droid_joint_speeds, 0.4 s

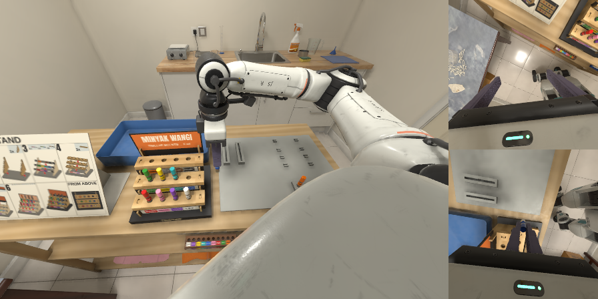R joints 86 53 -77 117 -87 100 7, 398 -219 197, 0 0 -100, -84 54 0, 15. L joints 115 67 -87 110 -71 111 -133, 380 330 324, 0 0 -100, 0 -100 0, 128. Torso joints 385. Base. Head -37 45. Camera 135 -49 557, 56 -43 -71, -60 -80 0

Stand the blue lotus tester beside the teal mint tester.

[0.03, -0.68, -0.06, -0.60, -0.10, 0.00, 0.05, 1.00, 0.00, 0.00, 0.00, 0.00, 0.00, 0.00, 0.00, 0.00, 0.000, 0.000, 0.000, 0.000, 0.00, 0.00]
